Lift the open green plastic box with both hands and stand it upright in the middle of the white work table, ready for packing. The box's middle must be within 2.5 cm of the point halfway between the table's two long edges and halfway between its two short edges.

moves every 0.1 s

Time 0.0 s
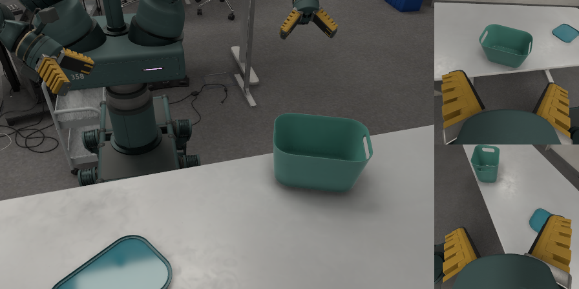C542 R432604414580556480492477403087e363511468 L562614482501554416400504501087e519514529

R500500500500500500473 L500500500500500500473
R505502500501500500500 L501501497500499500500
R514504499504500501500 L503503493501497501500
R528507498507500501500 L506505487502494502500
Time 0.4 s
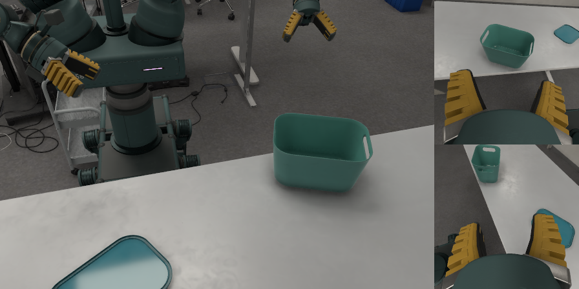C542 R436605414580557482492480402062e364512467 L562614480503555416400503498069e520514529

R540510497509500501500 L509507482503491503500
R548512498510501501500 L510508478504489504500
R551512498510502501500 L511509476504489504500
R552512498510503501500 L512509476504489504500
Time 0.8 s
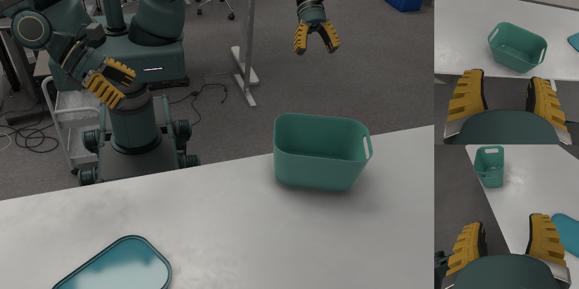C542 R456610413579561489491494401061e375516457 L567618470512559420401498483061e522515526

R551511497509504501500 L512508476504489504500
R551510498508505501500 L511507477504489504500
R552510498507506501500 L511507476504489504500
R551511497506507500500 L512508476503489503500
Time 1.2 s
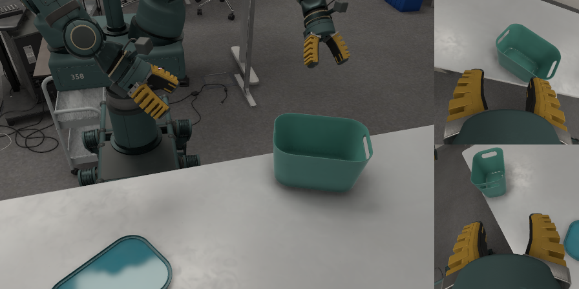C542 R478615412577563491484506402061e390522450 L572621460520565426406493468061e524518522

R551511497506508500500 L511508477503489503500
R552512497505509501500 L511508476504489504500
R552512497504510501500e542517497 L511509476504488504500
R552513496504511501500e545518501 L512509476504488504500
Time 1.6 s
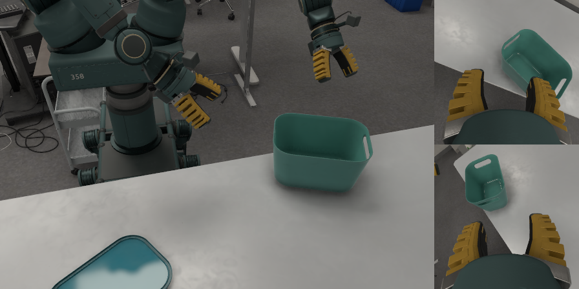C542 R499620411575565486471513405061e406529446 L576625450528570434413490452061e528521517

R550514496504512502500 L512510477504488504500
R550516495503514503500 L511511477504488504500
R549518494502515504500 L511512478505488504500
R545519495500515504500 L510512480505488504500
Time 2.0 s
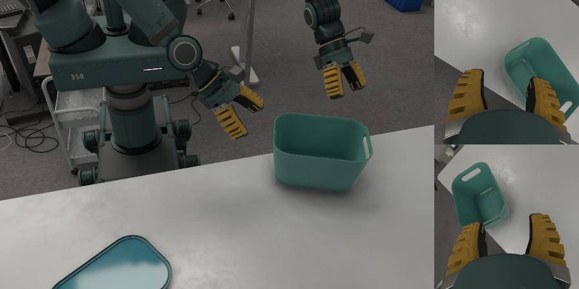C542 R520628409568569475452515414061e426538449 L581630441534576444423488437061e530525507

R538519494500515505500 L508512483504488504500
R529515495499513504500 L506509487503491503500
R519511495499510503500 L504506491502494502500
R510505497499505502500 L503503496501496501500
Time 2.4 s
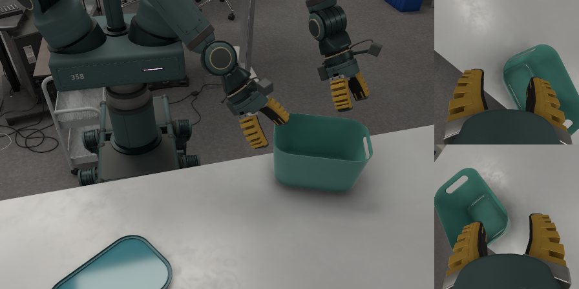C542 R531634408559572464438512422061e442547457 L583634436537579452432488428061e530528497

R503502499 L501501499
hold
R500500500
hold
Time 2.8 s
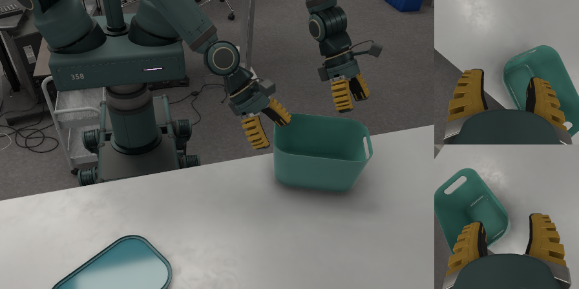C542 R532634408558573464438512423061e444548457 L584634435537579452432488427061e529528496

hold
R499500499
R499500499
hold
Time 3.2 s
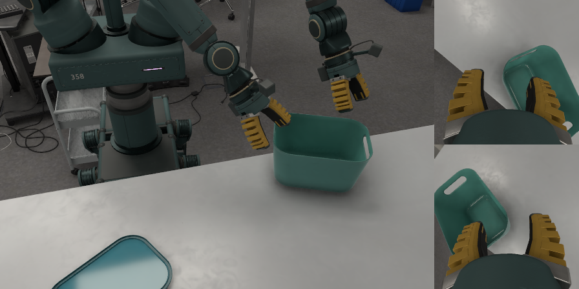C542 R532634407558573464438512423061e443548457 L584634435537579452432488427061e529528496

hold
L500501500
R502505499 L502505498
R505511498 L503511496
R509519496 L505520493e504514482
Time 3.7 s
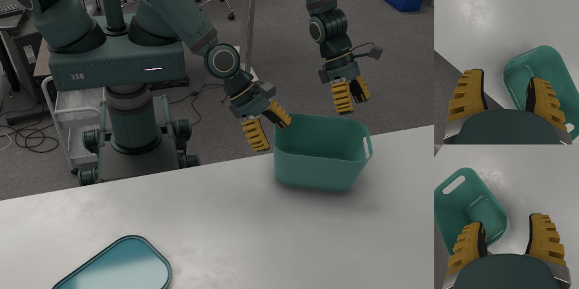C542 R532636407558573464438512423061e444550456 L584635435538579452432488427061e530530495

R512524494 L506526492
R511524494 L506525491
R510519496500500500464 L506520493500500500464
R507513498 L503513495
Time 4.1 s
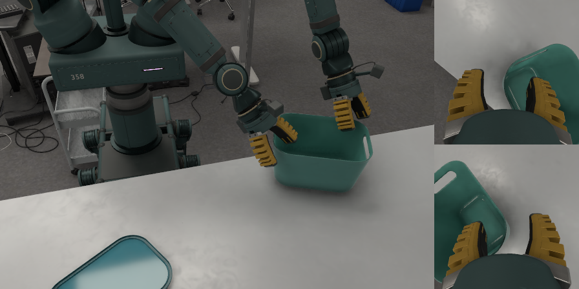C542 R537645405558573464438512423061e448560454 L587646431537579452432488427061e533537487

R504509498 L502508497
R502504499 L501504498
hold
hold
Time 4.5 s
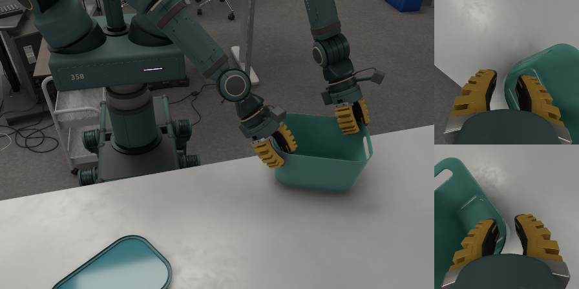C542 R538648404558573464438512423027e448563453 L587648430537579452432488427028e534539486

R500500500500500500472 L499500500500500500472
hold
hold
hold
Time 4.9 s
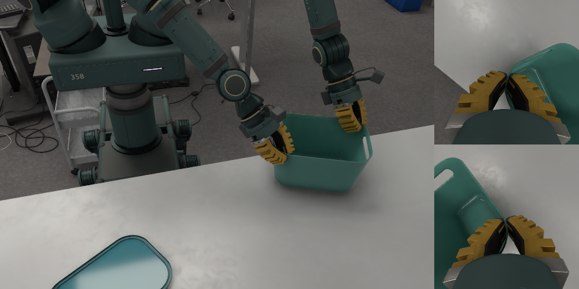C542 R538648404558573464438512423001e448563453 L587648430537579452432488427001e533539485

hold
R500501500
hold
hold
R500493500 L500492500
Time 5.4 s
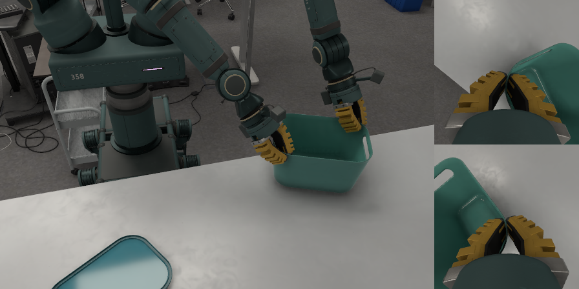C542 R538648404558573464438512423001e448563453 L587648430537579452432488428001e533539485

R500483499 L500483499
R499468497 L499468497
R497461495 L497461495
R497465494 L497465494
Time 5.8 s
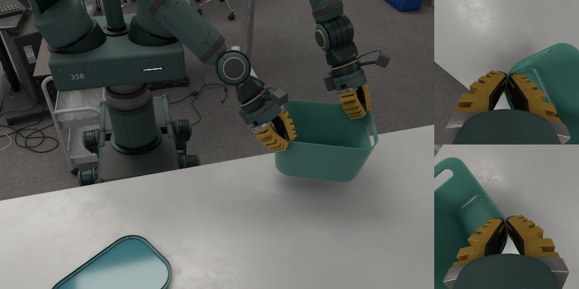C542 R537635403558573464438511423001e443557451 L586635429537579452432488428001e531532491

R497476494 L498477494
R499488496 L500489496
L500496499
hold
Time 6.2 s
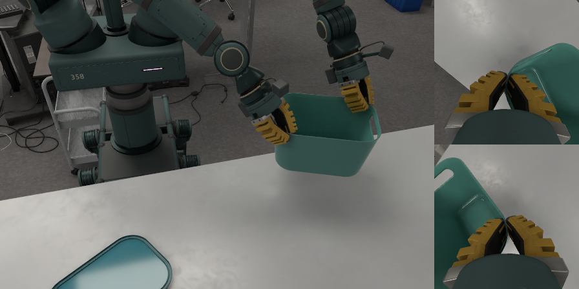C542 R537630401558573464438512423001e440555448 L586630428537579452432488428001e530530494

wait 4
R501500501
hold
hold
R500500500
hold
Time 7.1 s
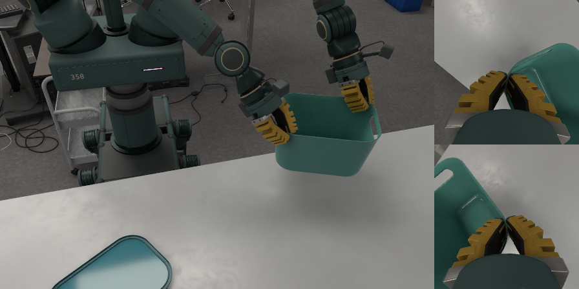C542 R537630401558573464438512423001e440555449 L586630428537579452432488427001e530529494

R498500497500501500500 L498499494
R494498491500502500500 L496498486500502500500
R488497482500504500500e495498496 L491497474500504500500
R483496472500505500500e491500492 L487496462500505500500
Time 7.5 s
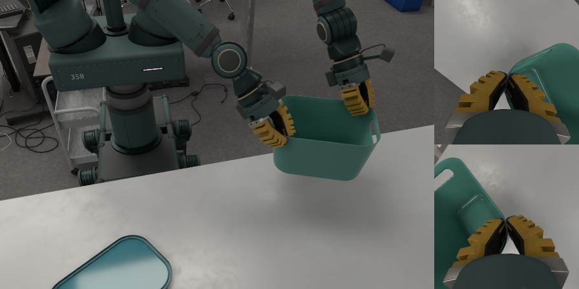C542 R534630398557573462435512425001e439554448 L584630422536580451430488430001e530531492

R479496465500506500500 L484496454499506500500
R478496462500507500500 L483496450499507500500
R478497463500507500500 L483496450500507499500
R478497463500507500500 L483497450500506499500
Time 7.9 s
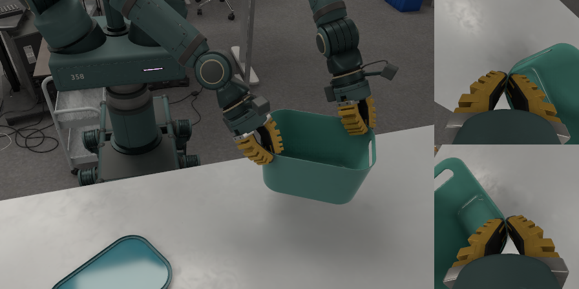C542 R525628382553572456428512431001e434556442 L577628402531580448424488437001e530536485

R478500462500506500500 L482499450499506500500
R478500461500506500500 L481500449499506500500e498521475
R479502463501506500500 L482501452499506500500e496522473
R479503463500506500500 L481502451499506500500
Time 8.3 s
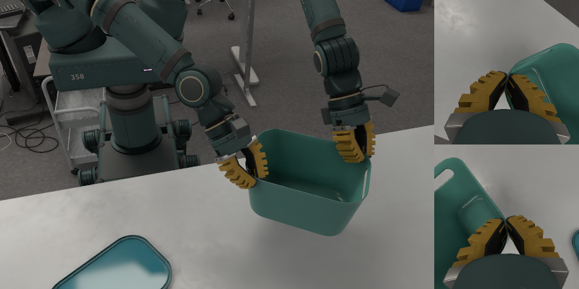C542 R516628366549573452422512438001e428562436 L570628381526580446418488444001e529545474

R479505462500506500500 L482504451499506500500
R480508463500506500500 L482508451499506499500
R480512464500506500500 L482512453499506499500
R482516467500506500500 L483516456499505500500
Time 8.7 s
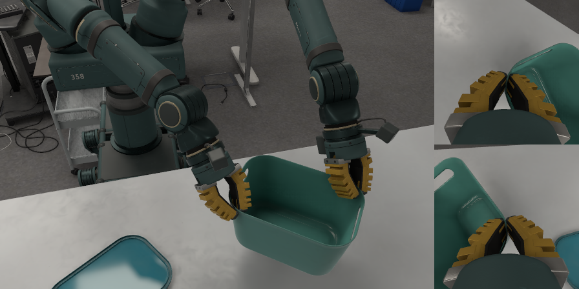C542 R507632351545572448417512445001e425573431 L562632361521579443413489451001e527559462

R486521473500504500500 L487521465500504500500
R490526480500502500500 L491526475
R494527487500501500500 L494527485499501500500
R497524494 L497523493
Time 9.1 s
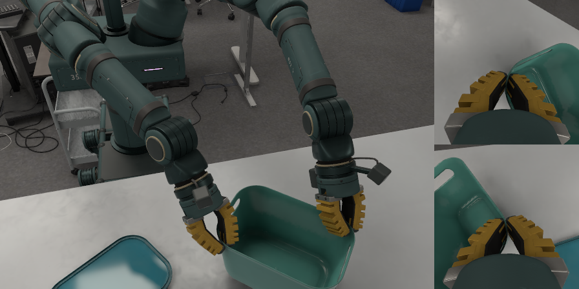C542 R503642341543573446415512448001e427588430 L558642349519580443412488455001e524576454

R499518499 L499518498
R500513500 L500513500
R500508500 L500507500
L500503500
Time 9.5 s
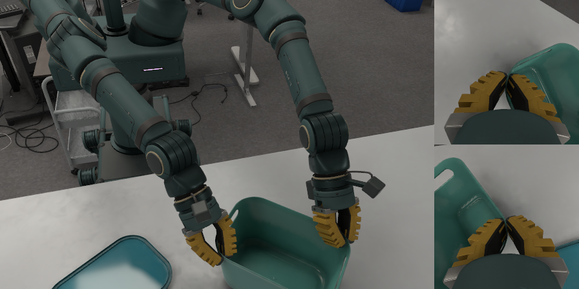C542 R502648341543572446415512448001e428594430 L557648349519579442411488455001e523580453

L500501500
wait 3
R500500500
hold
hold
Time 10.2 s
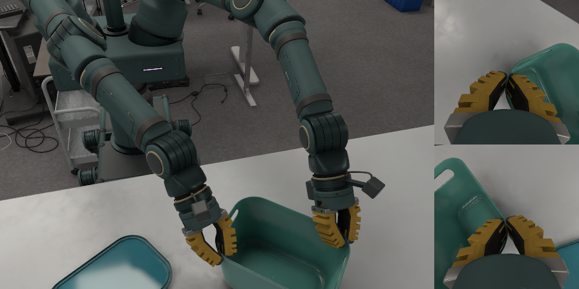C542 R502648341543572446415512448001e428594430 L557648349519579442411488455001e523580452

hold
R500500500500500500524 L500501500500500500524
hold
hold
hold
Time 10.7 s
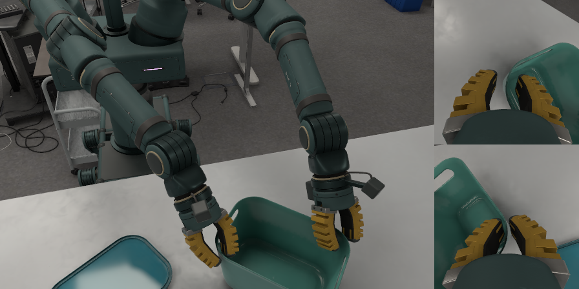C542 R502648341543572446415512448023e428594430 L557648349519579442411488455032e523580452

hold
hold
R500500500500500500528 L500499500500500500528
R499496502 L500495502
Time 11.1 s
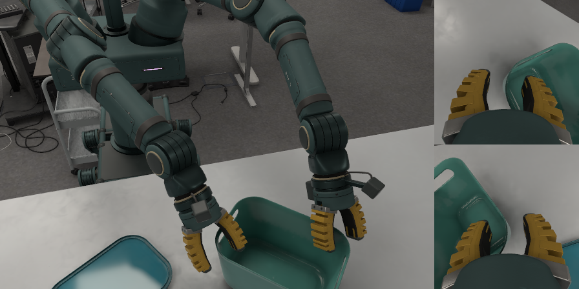C542 R502648341543572446415512448059e428594430 L557648349519579442411488455059e523580452

R497490504 L499489505
R492479508 L498478511
R487471513 L496469516
R482466518 L495464521
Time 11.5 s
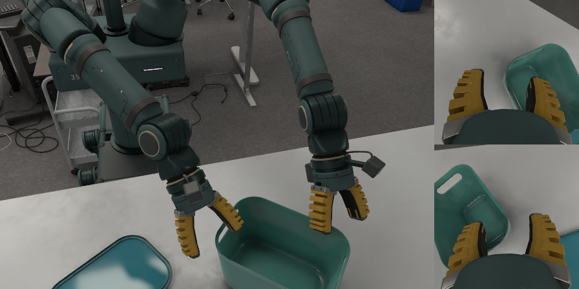C542 R498638345543572446415512449061e422579428 L556638354519579442411488455061e525569456

R480465522 L494464526
R479469523 L493468529
R478473523 L492472529
R482481519 L493480523
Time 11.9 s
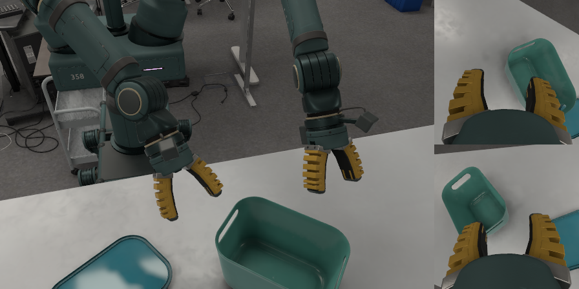C542 R489626354543572446415512449061e414555431 L553625366519579442412488455061e526550466

R487487514 L495487516
R494495507 L497495509
R498499502
hold
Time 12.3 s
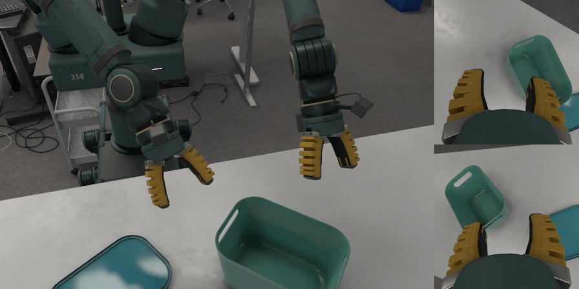C542 R487623357543572446415512448061e411548434 L552623369519579442411488455061e525544470

hold
hold
hold
R500500500
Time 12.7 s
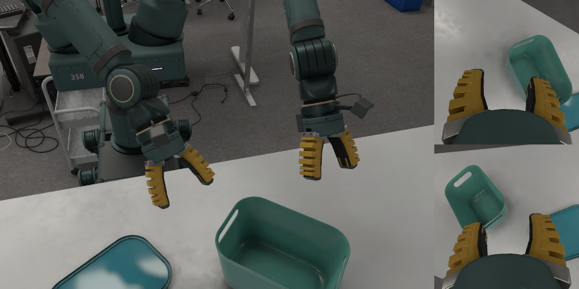C542 R487623357543572446415512448061e411548434 L552623369519579442411488455061e525545470

hold
hold
hold
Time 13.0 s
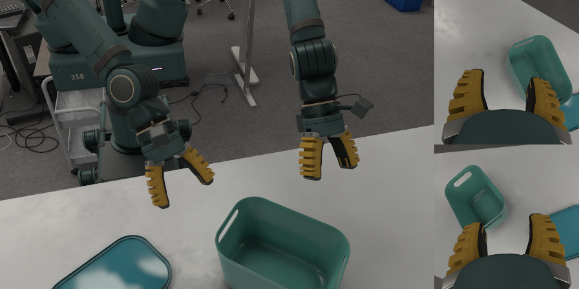C542 R487623357543572446415512448061e411548434 L552623369519579442411488455061e525545470

hold
hold
hold
hold
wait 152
done
